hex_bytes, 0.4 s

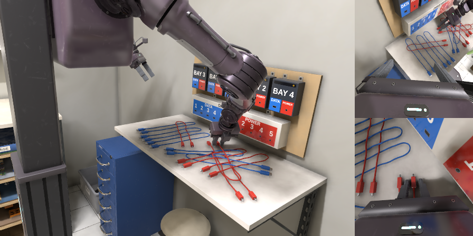R 195 438 1018, -9 82 56, 99 0 16, 25. L -129 213 1264, 61 79 -9, -15 0 -99, 110. Base. Camera 453, 2 31 95, 100 -5 0

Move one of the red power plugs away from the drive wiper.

7FF8008007FC80B7FEFFF800800800800800800000800800800
